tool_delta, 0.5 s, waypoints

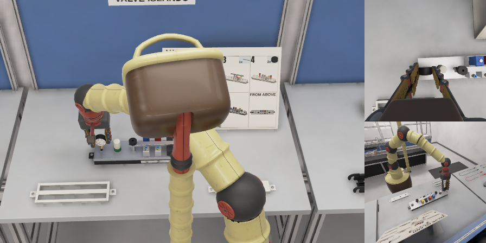R -262 1296 1181, -1 96 29, 100 0 4, 38. Base. Camera 1386, 1 72 70, 100 -1 0

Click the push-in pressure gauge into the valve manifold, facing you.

R497498510496499499494 B500500500
